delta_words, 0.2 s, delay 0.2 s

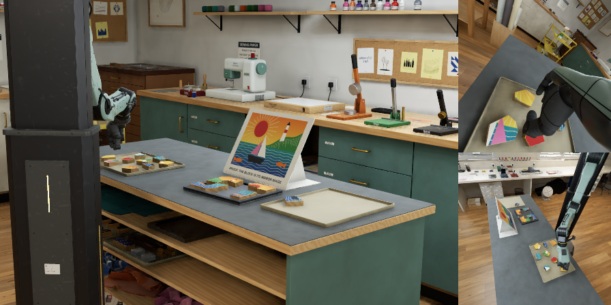R -483 542 2773, -1 100 -1, -39 1 92, 28, tips 22 24 129, 22 89 131, 8 52 90, -13 49 80. Base. Camera 599, 0 20 98, 100 0 0

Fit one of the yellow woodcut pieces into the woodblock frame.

R left 21 down 18 away 20 tipaway 1 ccw 3 open 1t500500500m500500500r500500500 B500500500
